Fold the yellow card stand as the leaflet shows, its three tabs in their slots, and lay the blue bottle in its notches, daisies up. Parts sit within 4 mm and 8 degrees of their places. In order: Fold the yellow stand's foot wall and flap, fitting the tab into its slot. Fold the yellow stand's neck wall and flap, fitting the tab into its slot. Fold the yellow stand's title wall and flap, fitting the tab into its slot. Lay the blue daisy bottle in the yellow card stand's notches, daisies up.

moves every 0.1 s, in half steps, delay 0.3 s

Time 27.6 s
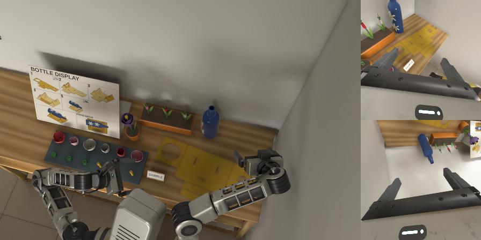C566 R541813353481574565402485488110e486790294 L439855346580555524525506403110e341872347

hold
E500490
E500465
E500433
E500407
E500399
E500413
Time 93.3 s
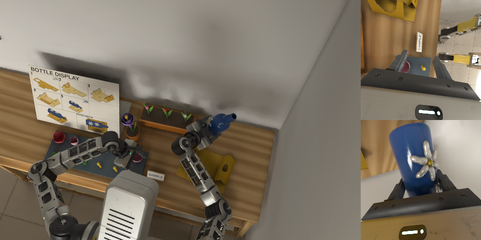C566 R514879404562553559455462581074e514870311 L436887365541590482460500408067e348850346

R475518458511512551500
R472524461511510551500
R471526464510510550500
R471530468510510550500
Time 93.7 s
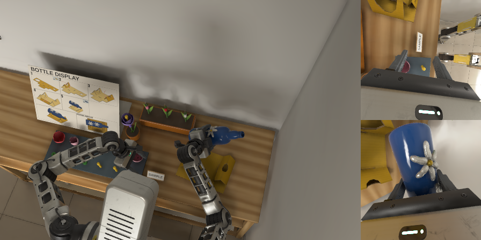C566 R509881394543568559480443580074e514877304 L435887365541590482460500408067e348850346

R470532471510510548500e468534450
R471536475507508542500
R473538480506506534500
R477538485503504520500
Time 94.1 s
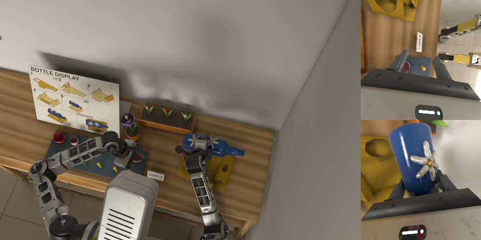C566 R503887386519575563510435575074e510885294 L435887365541590482460500408067e348850346

R481534490
R489520494
R497504497
hold
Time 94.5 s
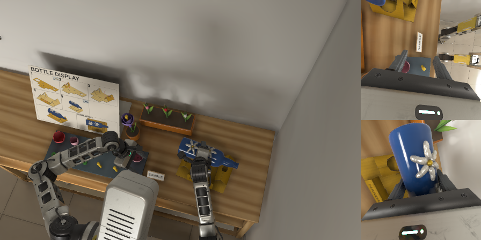C566 R498895382503575566530437571074e505891284 L436888365541590482460500408067e348850346

hold
hold
hold
hold
hold
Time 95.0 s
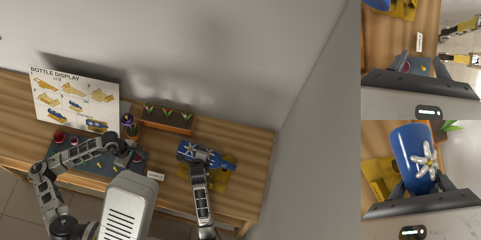C566 R496898381503576565530437571074e504891282 L435888365541590482460500408067e348850346

R500496500
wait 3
R499510498
R499524498
R502532499
R502530499
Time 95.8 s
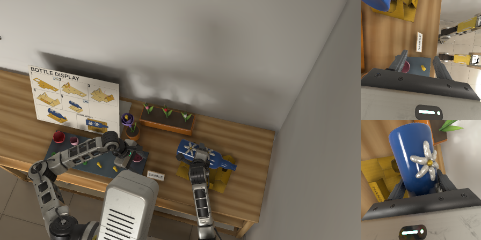C566 R497898381503576565530437571074e504891283 L435888365541590482460500408067e348850346

R499526498
R499520498
R500512500
R500508500
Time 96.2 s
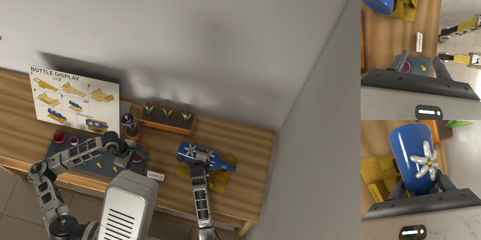C566 R497904381503575566530437571074e504892280 L436888365541590482460500408067e348850346

R499504498
hold
hold
R501500504500500500510
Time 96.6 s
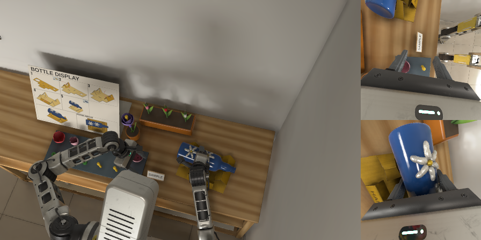C566 R497908381503575566530437571074e504893279 L435887365541590482460500408067e348850346

R502496506500500500517
hold
R500496500
R500488489
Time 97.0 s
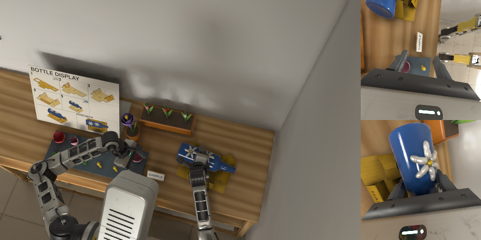C566 R497908381503575566530436571082e504893278 L435887365541590482460500408067e348850346

R500474478
R500456466e498504488
R497440458504500499500
R498426460521500494500
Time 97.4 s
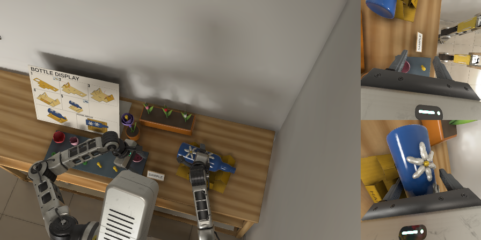C566 R497906381503575566530436571091e504892279 L435888365541590482460500408067e348850346

R501418468537500490500
R500422477539500490500
R501430485535500491500
R501444491527500492500
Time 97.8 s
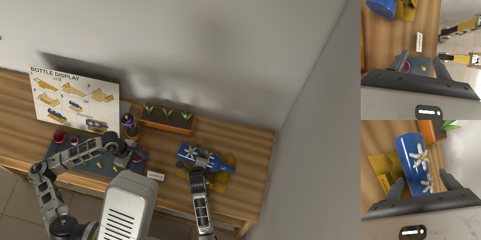C566 R497894373505570571529431567091e505893274 L435888365541590482460500408067e348850346

R500456496519500495500
R499476498
R500492500504500499500
hold
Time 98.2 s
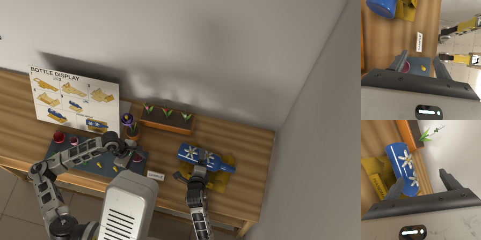C566 R497879369509550586524415547091e507894266 L435887365541590482460500408067e348850346

hold
hold
hold
hold
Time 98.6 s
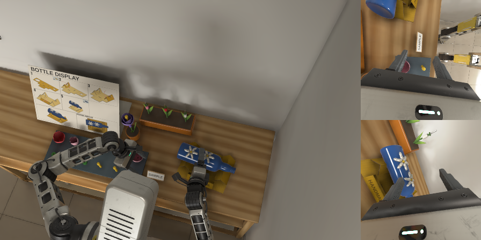C566 R497875369509545589522412543091e507894265 L435887365541590482460500408067e348850346

hold
hold
hold
hold
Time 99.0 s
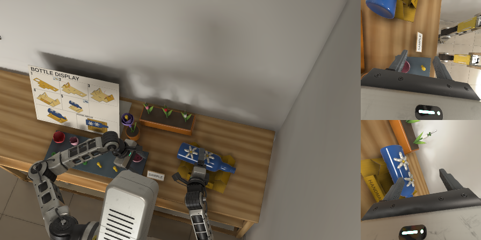C566 R497876369509545589522412543091e507894265 L435887365541590482460500408067e348850346

hold
hold
hold
hold
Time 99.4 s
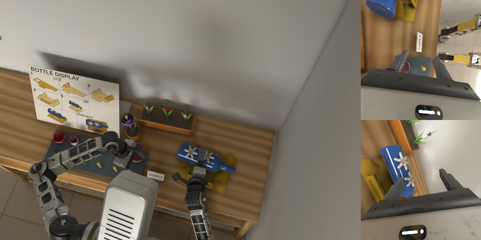C566 R497876369509546589522412543091e507894265 L435887365541590482460500408067e348850346

done
